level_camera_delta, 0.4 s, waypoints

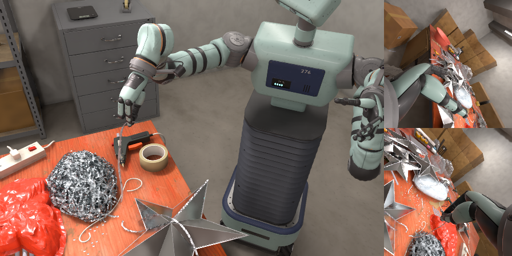R -136 481 630, -12 99 -11, -49 -16 -86, 0, tips 12 35 105, 14 43 105, 5 37 58. L 375 446 615, -96 -4 -29, -26 -32 91, 81, tips 13 10 103, 18 -89 104, 3 -89 105. Camera 825, 1 62 78, 100 -2 0

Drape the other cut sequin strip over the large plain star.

R500502498500500500500t500506499i501496498m500500501 L500500501500501500500
